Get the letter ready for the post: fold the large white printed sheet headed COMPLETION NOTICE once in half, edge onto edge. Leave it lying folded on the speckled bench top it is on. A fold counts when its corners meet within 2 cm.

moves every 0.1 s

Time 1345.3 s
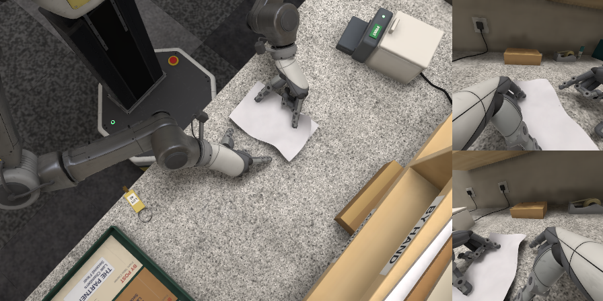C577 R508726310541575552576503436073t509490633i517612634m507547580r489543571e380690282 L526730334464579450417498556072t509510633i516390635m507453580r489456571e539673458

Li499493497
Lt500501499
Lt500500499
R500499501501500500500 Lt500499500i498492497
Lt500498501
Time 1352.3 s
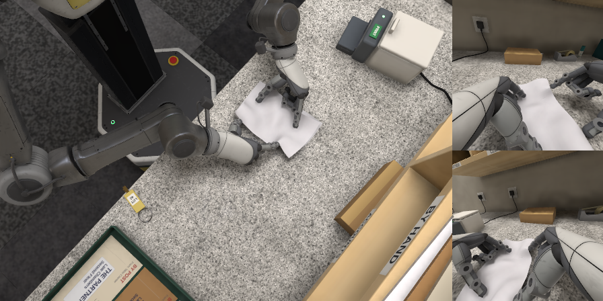C577 R513723317543574551580496440067t509493633i517604636m507547580r489543571e385692284 L526730334464579450417497556070t509507633i516388634m507452580r489456571e539672458

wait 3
Ri500498500
hold
hold
Ri501498501
Lr499500501
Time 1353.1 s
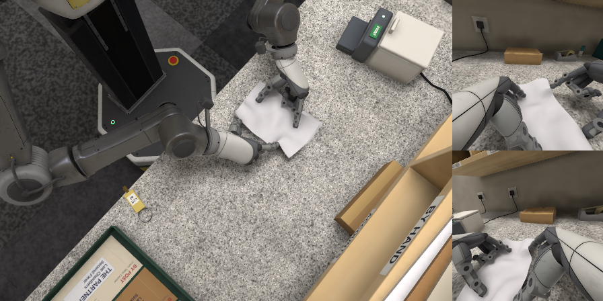C577 R513723317543574552580496440067t509493633i517605636m507547580r489543571e385692284 L526730334464579450417497556070t509507633i516388634m507453580r489456571e539672458

Ri501497501 Lm500499500
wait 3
Ri500498500
Lr501500500
Ri500499500 Lr501500499
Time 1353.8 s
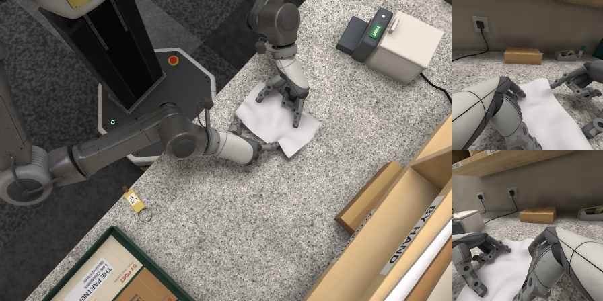C577 R513723317543574552580496440067t509493633i517604636m507547580r489543571e385692284 L526730334464579450417497556070t509507633i516388634m507452580r489456572e539672458

Lm500501500
hold
Ri500497501
hold
Ri501496501
Lr499500500
Ri501498500
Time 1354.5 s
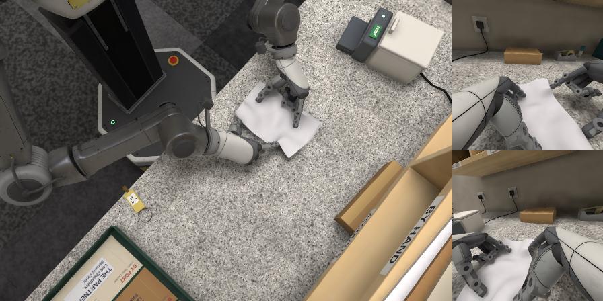C577 R513723317543574552580496440067t509493633i517604636m507547580r489543571e385692284 L526730334464579450417497556069t509507633i516389634m507453580r489456571e539672458

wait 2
Lm500499500
Ri500497501
hold
Ri500496501 Lr500501500
hold
Lm500500501
Lr501500500
hold
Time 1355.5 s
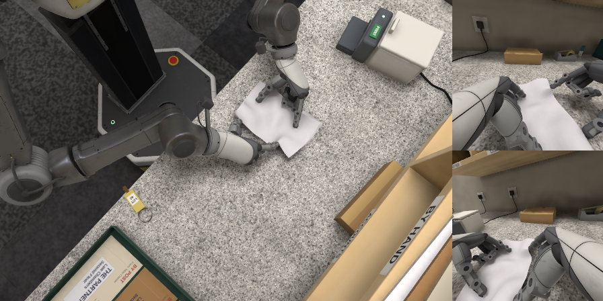C577 R513723317543574552580496440067t509493633i516604636m507547580r489543571e385692284 L526730334464579450417497556070t509507633i516389635m507453581r490457572e539672458

Ri501497501
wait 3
Ri500498500 Lr499500500
Ri500499500
hold
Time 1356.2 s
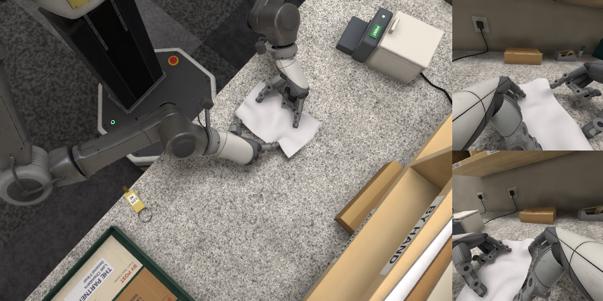C577 R513723317543574552580496440067t509493633i517604636m507547580r489543571e385692284 L526730334464579450417497556070t509507633i516389635m507453581r489457572e539672458

Lm500500499
Lr500499499
Ri501499500
hold
Lm500501500
Ri500498501 Lr500500501
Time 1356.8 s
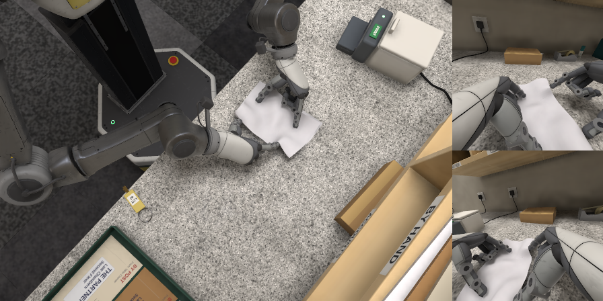C577 R513723317543574552580496440068t509493633i517605636m507547580r489543571e385692284 L526730334464579450417497556070t509507633i516389635m506453580r489456571e539672458

Ri500497501
hold
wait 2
Lm500499500r500501500
hold
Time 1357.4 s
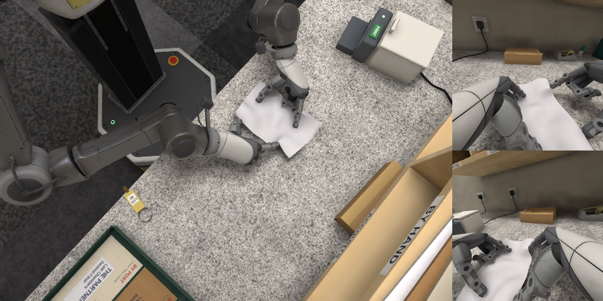C577 R513723317543574552580496440067t509493633i517604636m507547580r489543571e385692284 L526730334464579450417497556070t509507633i516389635m506453580r489457571e539672458

Ri500499500
hold
Lm500500501
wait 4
Ri500497501
Ri501497501 Lr500499500
hold
Lm501500500
hold
Ri500498500
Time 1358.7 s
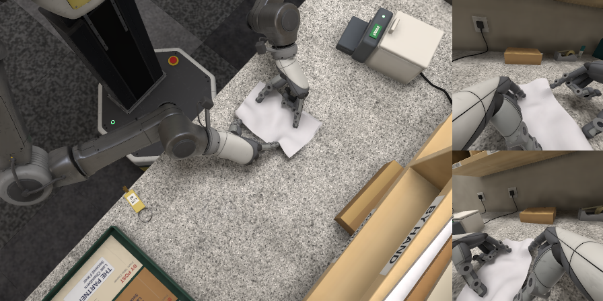C577 R513723317543574552580496440067t509493633i517604636m507547580r489543571e385692284 L526730334464579450417497556070t509507633i516389635m507453581r489456571e539672458

hold
Ri500499500 Lm499500500r499500500
Lr499501500
hold
Ri500498501
Ri500497501
Lr501500499
Ri501497500
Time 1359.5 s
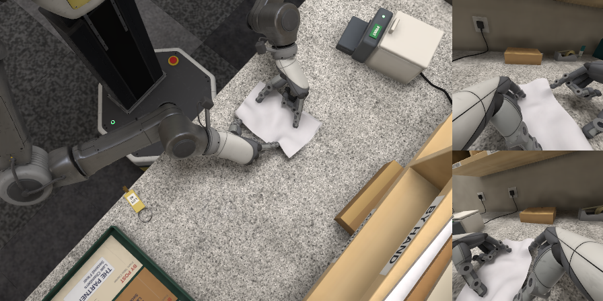C577 R513723317543574552580496440067t509493633i516604636m507547580r489543571e385692284 L526730334464579450417497556070t509507633i516389635m506453580r489457572e539672458

Ri501498500
Ri501499500
hold
Ri500498501
R501502503501500501500i500497501
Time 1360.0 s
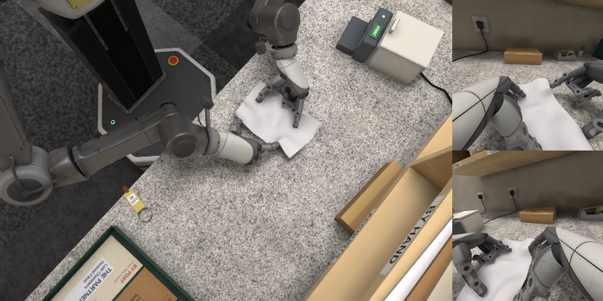C577 R513723317543574552580496440068t509493633i517605636m507547580r489543571e385692284 L526730334464579450417497556070t509507633i516389635m506453580r490457571e539672458

R503504504502501502500
R504505505502502503500
R504505506502502504500 Lm501500500r499500501
R505505507502501503500
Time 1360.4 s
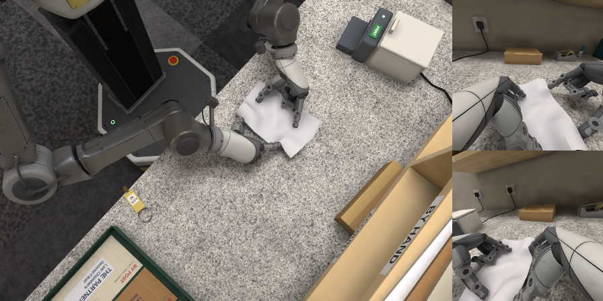C577 R514724318541575552578501438068t509493633i516606636m507547580r489543571e388693285 L526730334464579450417497556069t509507633i516389635m507453580r489457571e539672458

R505506507502500502500
R505506507
R505505507501499502500i501495501
R503504506 Lr500499501
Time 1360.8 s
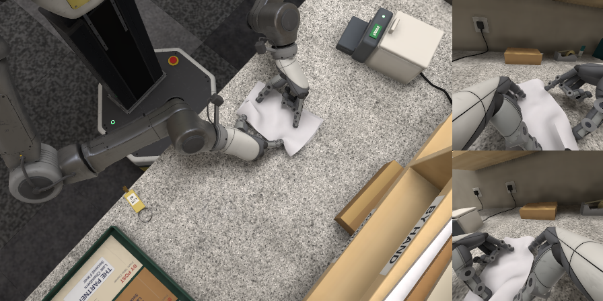C577 R516725320540574554578503438067t509492633i517604636m507547580r489543571e390693286 L526730334464579450417497556069t509506633i516389635m507453580r489457571e539672458

Lm499500499
hold
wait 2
Lm500500501
Ri499497501
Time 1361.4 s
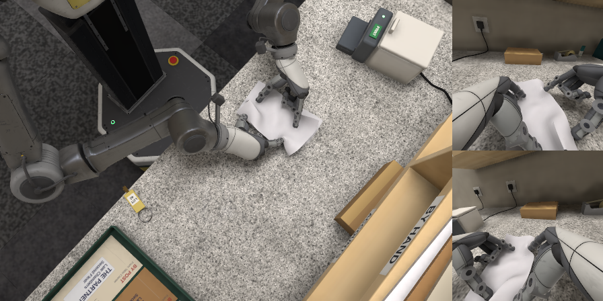C577 R516725320539575554578503438067t509493633i517604636m507547580r489543571e391693286 L526730334464579450417497556069t509506633i516389635m506453580r489456572e539672458

hold
Lr501500500
Ri500498500
Ri500499500
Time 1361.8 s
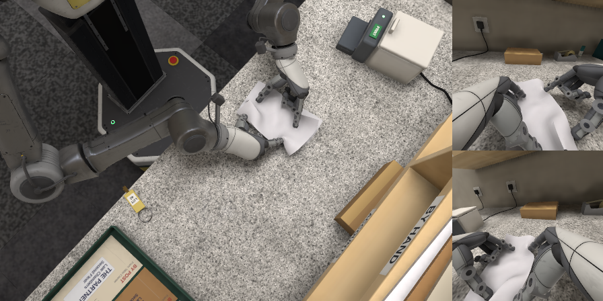C577 R516725320540575554579503438067t509493633i517603637m507547580r489543571e391693286 L526730334464579450417497556069t509506633i516389635m506453580r490456572e539672458

Ri500500499 Lm501499501
hold
Ri499500500 Lr499500499
Ri500499501
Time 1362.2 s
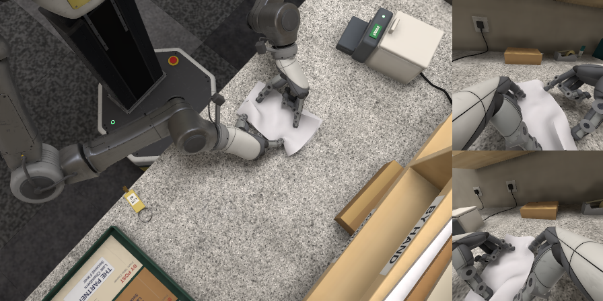C577 R516725320539575554579503438067t509493633i516605636m507547580r489543571e391693286 L526730334464579450417497556070t509506633i516389635m507452581r490457571e539672458

Ri500498501
Ri500497501 Lm499500499
Ri500498500
Lr500500501
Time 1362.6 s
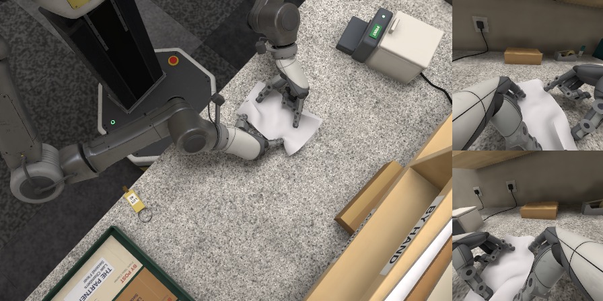C577 R516725320539575554579503438067t509493633i516605636m507547580r489543571e391693286 L526730334464579450417497556070t509506633i516389635m506453580r489456571e539672458

hold
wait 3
Ri501497501 Lm500501500
hold
Ri500496501 Lm501500501
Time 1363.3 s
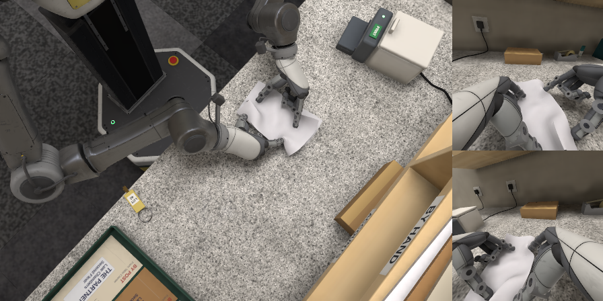C577 R516725320539575554579503438067t509493633i517604636m507547580r489543571e391693286 L526730334464579450417497556069t509506633i516389635m506453580r489457571e539672458

Ri500496501
hold
hold
hold
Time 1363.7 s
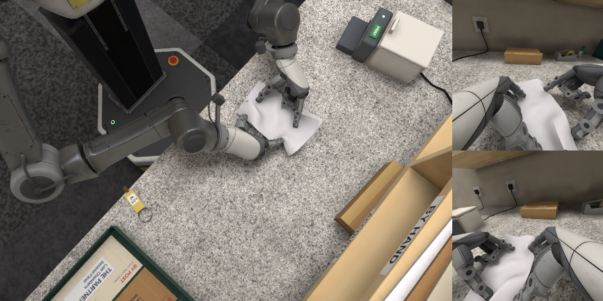C577 R516725320539575554579503438067t509493633i517604636m507547580r489543571e391693286 L526730334464579450417497556069t509506633i516389635m507453581r489457571e539672458

R498500499i500497500
R496499497 Lm499500500
R494499495i500498500
R493499494
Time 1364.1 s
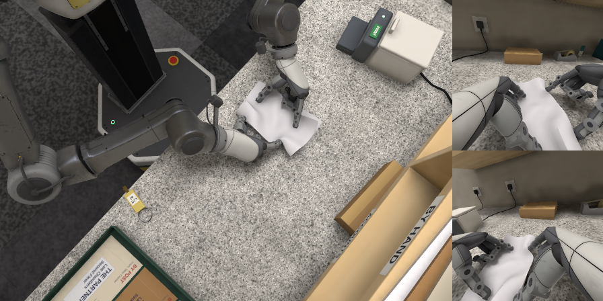C577 R515725319539575554579503438066t509493633i517603636m507547580r489543571e390693285 L526730334464579450417497556070t509507633i517389635m506453581r489457572e539672458

R493498493t500498500
R493498492t499497500i499507499
R492498491500501500500i499509498
R492498489500502500500i500507498
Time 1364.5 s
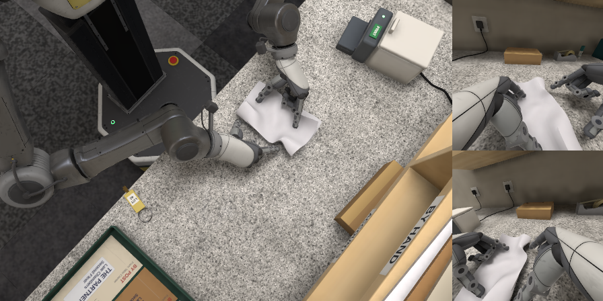C577 R512725315540575553578503437072t509490633i516609635m507547580r489543571e387691283 L526730334463579450417497556070t509507633i517389635m506453581r489457572e539672458

R492498486500502500500i500503499
R493498486500502500500e493493493
R495499491e496495495 Li499500500
Re499498498
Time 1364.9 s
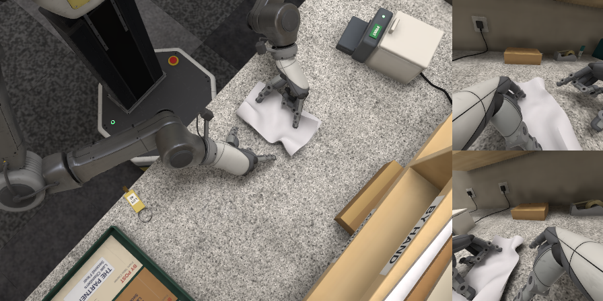C577 R510724310541575553576503436073t509490633i516611635m507547580r489543571e383689281 L526730334463579450417497556070t509507633i516389635m506453581r489457572e539672458

hold
hold
L499499500
L499497500
L499496500
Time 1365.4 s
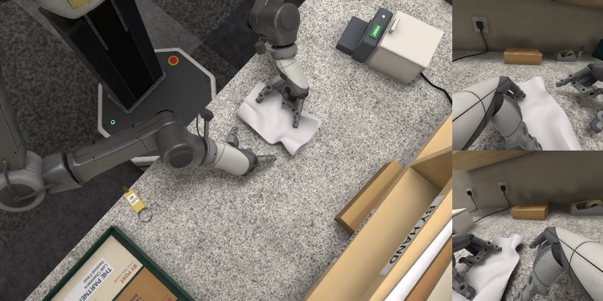C577 R510724310541575553576504436073t509490633i516611635m507547580r489543571e383690281 L526729334464579450417497556069t509506633i516389634m506453581r489456572e539672458

L499495501t500501500
L499493501t500503500i501500500
R499499500 L499493500
L499493500t500502500
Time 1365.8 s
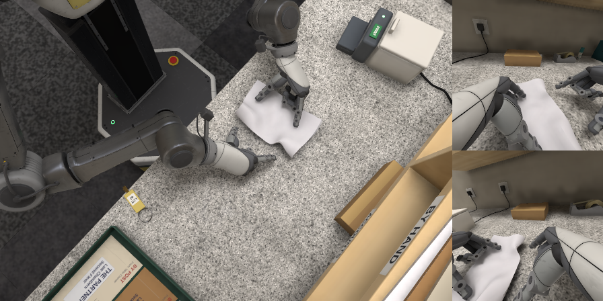C577 R510724310541575553576504436073t509490633i516611635m507547580r489543571e383689281 L526727334464579450417497556071t509509633i517389635m506453581r489457572e540671458

L499492500
L499491500
L499491500
L499490501
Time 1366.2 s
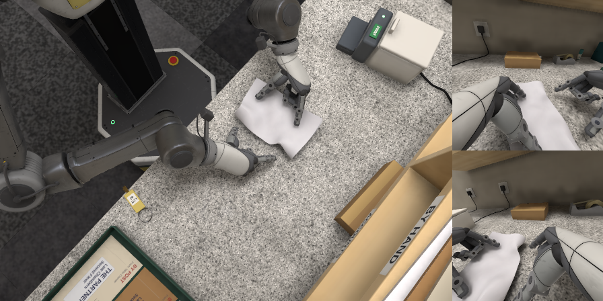C577 R510724310541575553576504436073t509490633i516611635m507547580r489543571e383689281 L526724334464579450417497556072t509509633i517389635m506453581r489457572e541670458

L499491501
L499494500
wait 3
L499499501
hold
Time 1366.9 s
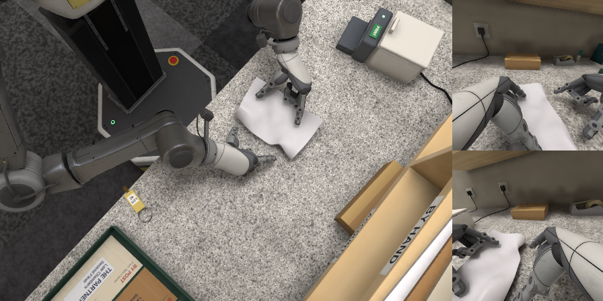C577 R510724310541575553576504436073t509490633i516611635m507547580r489543571e383689281 L526722334464579450417497556072t509509633i517389635m506453581r489457572e542668458

L499497501e505495497
L499495500e505495497
L500493500
L499493500
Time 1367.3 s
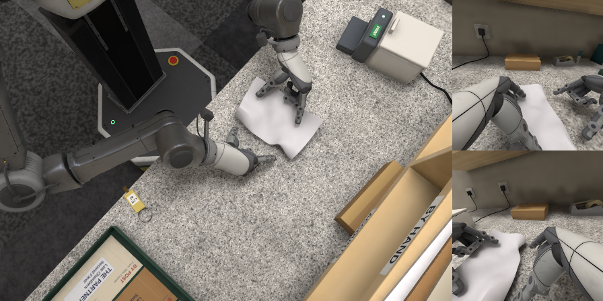C577 R510724310541575553576504436073t509490633i516611635m507547580r489543571e383690281 L526720334464579450417497556072t509509633i517389635m506453581r489457572e543667458

L499493500
L498493500
L499493501
L499494501
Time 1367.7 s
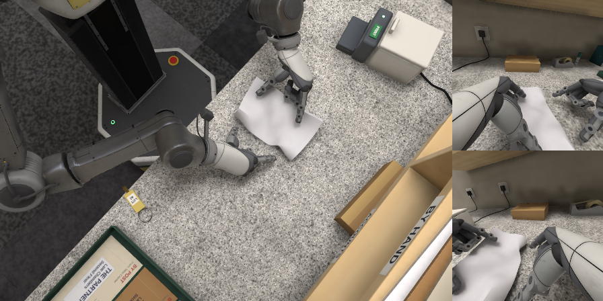C577 R510724310541575553576504436073t509490633i516611635m507547580r489543571e383690281 L526718334464579450417497556072t509509633i517389635m506453581r489456572e544666458

L499496500
hold
hold
hold
R502500498500500499500t501506501i500496501 L503494501t501496501i500505501
